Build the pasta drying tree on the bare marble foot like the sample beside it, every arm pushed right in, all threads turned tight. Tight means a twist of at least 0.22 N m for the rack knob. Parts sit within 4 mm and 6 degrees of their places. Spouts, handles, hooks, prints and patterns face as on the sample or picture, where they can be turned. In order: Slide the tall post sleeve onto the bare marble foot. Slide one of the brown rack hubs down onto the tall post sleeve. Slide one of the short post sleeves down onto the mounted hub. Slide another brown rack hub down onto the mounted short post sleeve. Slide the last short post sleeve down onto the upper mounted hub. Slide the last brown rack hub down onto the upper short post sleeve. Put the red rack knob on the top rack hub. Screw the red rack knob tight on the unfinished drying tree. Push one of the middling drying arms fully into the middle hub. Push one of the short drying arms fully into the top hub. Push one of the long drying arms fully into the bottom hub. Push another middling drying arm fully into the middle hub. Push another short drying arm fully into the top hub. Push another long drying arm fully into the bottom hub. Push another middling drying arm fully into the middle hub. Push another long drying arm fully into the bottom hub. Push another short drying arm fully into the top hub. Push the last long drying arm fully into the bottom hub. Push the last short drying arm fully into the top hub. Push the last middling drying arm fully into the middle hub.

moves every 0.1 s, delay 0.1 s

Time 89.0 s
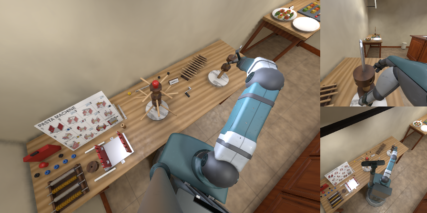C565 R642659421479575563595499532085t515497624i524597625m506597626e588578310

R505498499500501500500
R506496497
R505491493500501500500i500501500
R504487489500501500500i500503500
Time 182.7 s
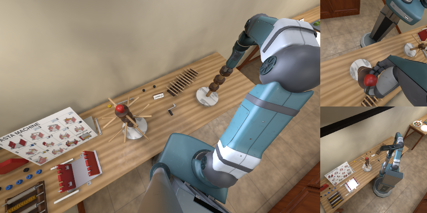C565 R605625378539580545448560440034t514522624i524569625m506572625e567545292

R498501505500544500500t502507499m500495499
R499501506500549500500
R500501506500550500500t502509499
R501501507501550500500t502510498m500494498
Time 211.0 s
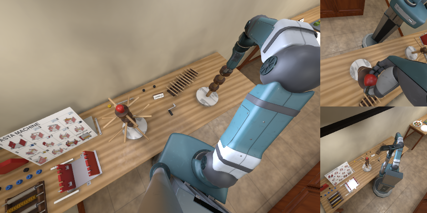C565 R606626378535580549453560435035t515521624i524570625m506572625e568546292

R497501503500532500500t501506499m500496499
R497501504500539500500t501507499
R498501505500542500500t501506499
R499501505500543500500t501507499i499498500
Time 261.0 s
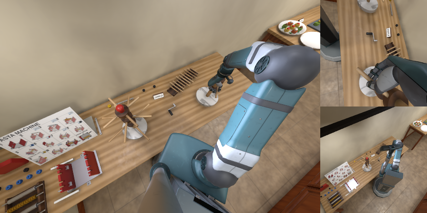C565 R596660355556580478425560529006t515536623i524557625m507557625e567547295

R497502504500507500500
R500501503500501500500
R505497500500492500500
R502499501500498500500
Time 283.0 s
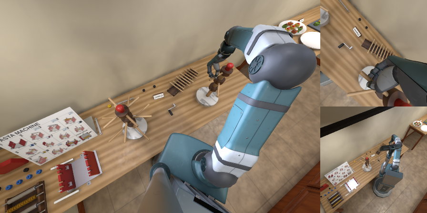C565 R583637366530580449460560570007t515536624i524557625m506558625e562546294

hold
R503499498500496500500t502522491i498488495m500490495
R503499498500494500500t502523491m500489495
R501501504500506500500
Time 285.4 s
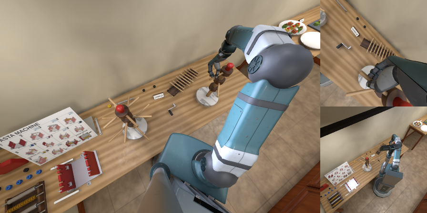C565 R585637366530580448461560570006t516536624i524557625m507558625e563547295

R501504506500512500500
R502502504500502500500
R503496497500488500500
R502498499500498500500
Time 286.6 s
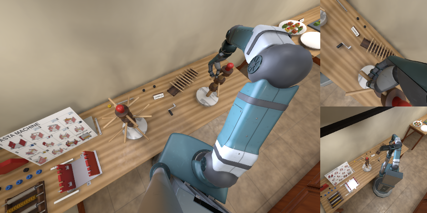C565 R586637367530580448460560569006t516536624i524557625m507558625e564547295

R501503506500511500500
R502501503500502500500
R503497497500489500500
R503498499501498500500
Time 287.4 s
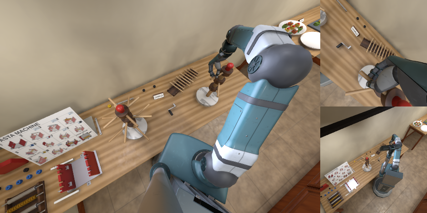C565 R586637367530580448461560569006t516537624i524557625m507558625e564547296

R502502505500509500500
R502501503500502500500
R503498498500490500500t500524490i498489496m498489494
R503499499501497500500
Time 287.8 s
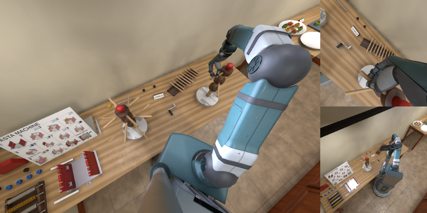C565 R586637367530580447461560569006t516537624i524557625m507558625e564548296

R502502505501509500500
R502502505500505500500
R502500501500497500500
hold
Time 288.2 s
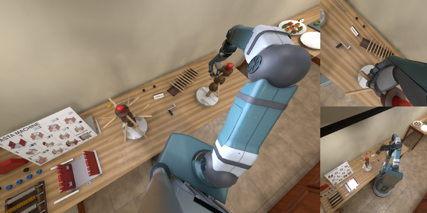C565 R586637368528580447463560571006t516537624i525558625m506558625e564548296

hold
R502499501500499500500
hold
hold
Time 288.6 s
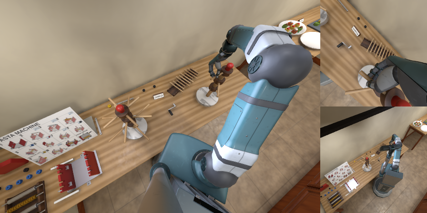C565 R586637368529580448461560570006t516537624i525558625m506558625e564547296

R503499499500496500500
R503499499500495500500
R502501503500503500500
R500503506500510500500
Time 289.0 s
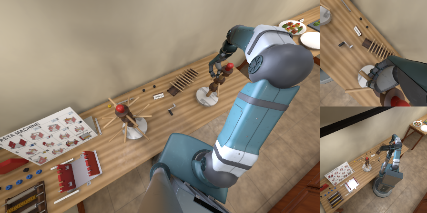C565 R586637367531580448459560568006t516537624i525557625m506558625e564547296

R502500502501501500500
R504497497501489500500
R502499499500498500500
R501502505500510500500
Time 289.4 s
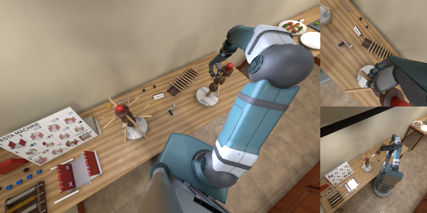C565 R587637367532580449458560568006t516537624i525558625m506558625e564547296

R502501503500502500500
R503498498500490500500
R502499500500497500500
R501502505500509500500
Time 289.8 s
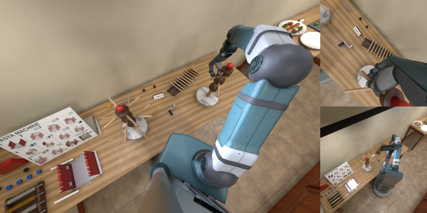C565 R587637367531580449459560568006t516537624i525557625m506558625e564547296

R502501503500502500500
R503498498501490500500
R503499500501498500500t499523490i496488495
R502502504500509500500
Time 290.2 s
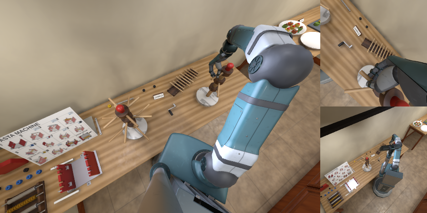C565 R587637367532580449459560568006t516537624i525558625m506558625e564547296

R502501503500502500500
R503498498500491500500
R503499500500498500500
R502502505500508500500
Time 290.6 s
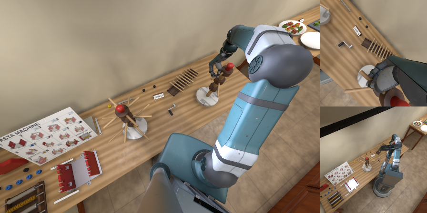C565 R587637367531580448459560568006t516537624i523558625m506558625e564547296

R502501503500501500500
R503497498501491500500
R503498500501498500500
R502502505500509500500
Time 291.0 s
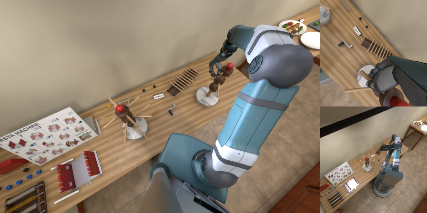C565 R587636367532580449459560568006t516537624i523558625m506558625e564547296

R502501503500502500500
R503498499500491500500t498523491
R503499500501498500500
R502502504501508500500
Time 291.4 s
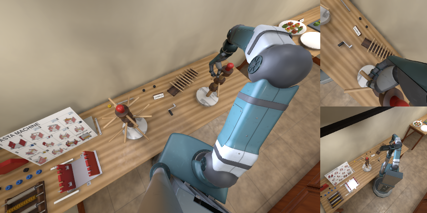C565 R587637368531580449459560568006t516537624i523558625m506558625e564548296

R503501503500502500500
R504498499500492500500
R503499500500498500500
R501502504500508500500
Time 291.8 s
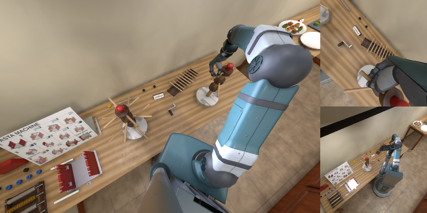C565 R587637368531580449459560569006t515537624i523558625m506558625e564548296

R503501503500501500500
R504498499500492500500
R503499500501498500500
R501502504501508500500
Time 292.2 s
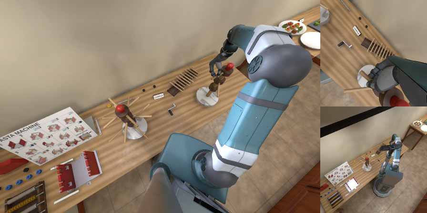C565 R587637368531580448459560569006t515537624i523558625m506558625e564548296

R502501503500501500500
R504498499500492500500
R503499501500498500500
R502502504500507500500
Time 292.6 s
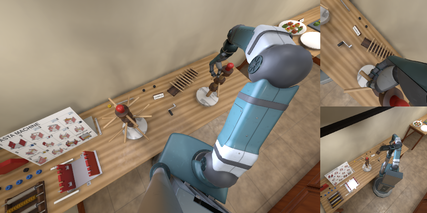C565 R588637368531580449459560569006t515537624i523558625m506558625e564548296

R503501503500501500500
R504498499500493500500
R502499500501499500500
R502501504501507500500
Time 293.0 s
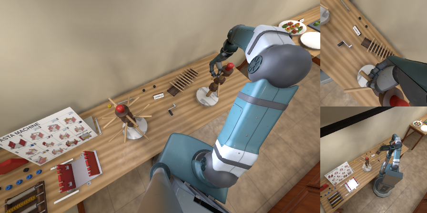C565 R588637368531580448459560569006t515537624i523558625m506558625e564548296

R503500503500501500500
R503498500500492500500
R502499501500498500500
R502502504500507500500
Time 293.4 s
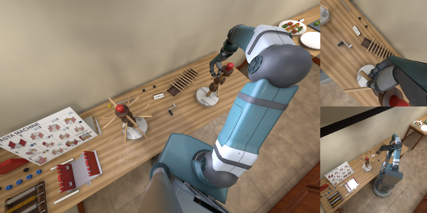C565 R588637368531580449459560568006t515537624i523558625m506558625e564548296

R503502504500504500500
R503500501500498500500t499523490m500490496
R503499500501497500500
hold
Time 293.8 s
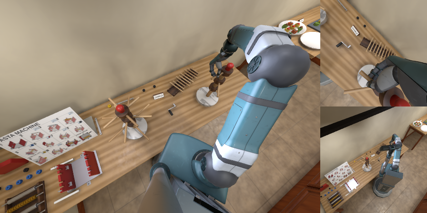C565 R588637368529580447461560570006t515537624i523558625m507558625e565548297

R503499501
hold
R502500501500499500500
R502499500500497500500
R503498499500497500500
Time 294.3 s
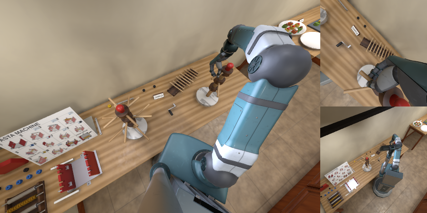C565 R588637368530580448461560570006t515537624i523558625m507558625e564548297

R502500502500503500500
R501502504500508500500
R502500502500500500500
R503497498500492500500
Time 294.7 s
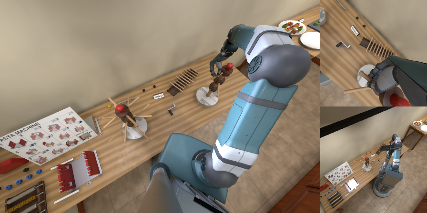C565 R588637369528580447463560571006t514537624i523558625m507558625e564548297

R502499500500498500500
R501502504500507500500
R501501502500501500500i499489496m498489495
R502498498500493500500
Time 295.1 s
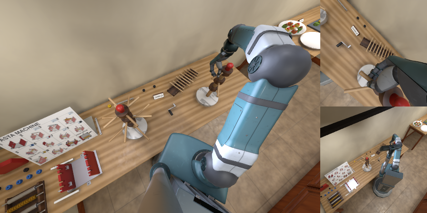C564 R588637369528580447463560571006t514537624i523558625m507558625e564548297

R502499500500499500500
R501502504500507500500
R502501502500501500500
R502498498500492500500
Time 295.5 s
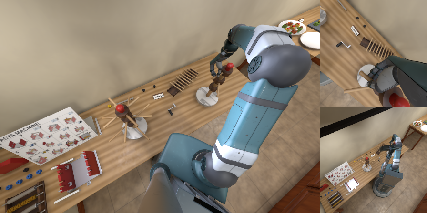C564 R588637369528580447463560571006t514537624i524557625m506558625e564549297

R502499500500498500500
R501502504500507500500
R502501502500501500500
R502498498500493500500t501523490
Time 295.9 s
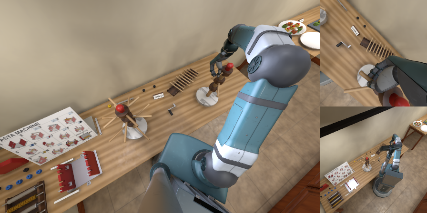C564 R588637369528580447463560571006t514537624i524557625m506558625e564549298

R502499500500499500500
R501502503500507500500
R502501502500501500500
R502498499500493500500
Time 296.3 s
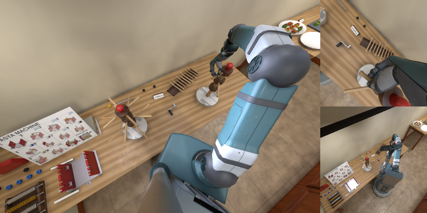C564 R588637369528580447463560571006t514537624i524558625m506558625e564549297

R502499500500498500500
R501502503500507500500
R502501501500501500500
R503498498500493500500
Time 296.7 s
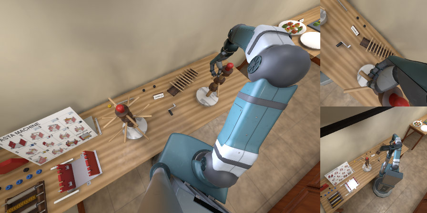C564 R588637369528580447463560571006t515537624i524558625m506558625e565549298

R502499500500498500500
R501502503500507500500
R502501502500501500500
R502498499500493500500
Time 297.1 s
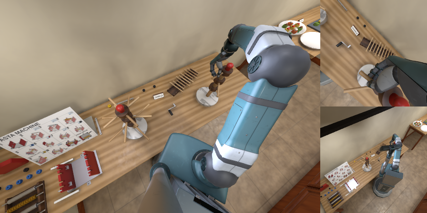C564 R588637369528580447463560571006t515537624i524558625m506558625e565549298

R502499500501499500500
R501501503501507500500
R502500501500501500500
R503498499500493500500
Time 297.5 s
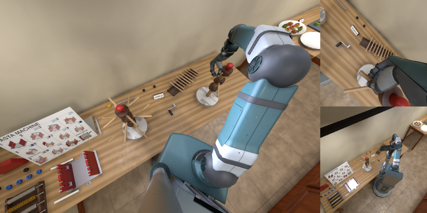C564 R588637369528580447463560571006t515537624i525558625m506559625e565549297

R502500500500498500500
R501502503500506500500
R502500502500501500500
R502498499500493500500
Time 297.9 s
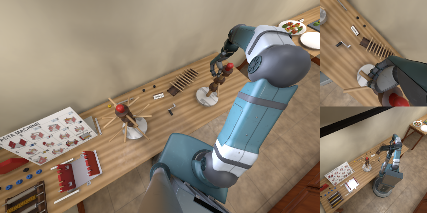C564 R588637369528580447463560571006t515537624i525558625m506559625e565549298

R502499500500499500500t501523490i497488495m499488494
R502502503500507500500
R502501502500501500500
R503498499500493500500
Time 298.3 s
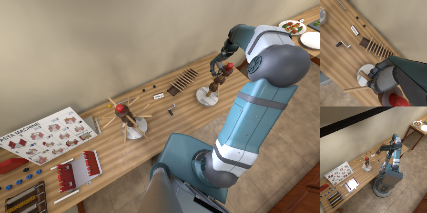C565 R588637369528580447463560571006t515537624i524558625m506558625e565549298

R502499500500498500500
R502501503500506500500
R502500502500501500500
R503498499501494500500
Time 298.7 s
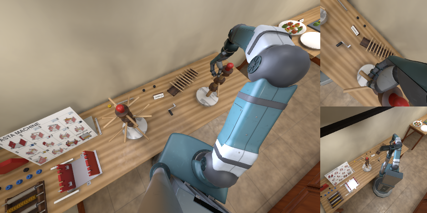C565 R588637369528580447462560570006t515537624i524558625m506558625e565549298

R502499500501498500500
R502501503500506500500
R502501503500504500500
R502500501500498500500
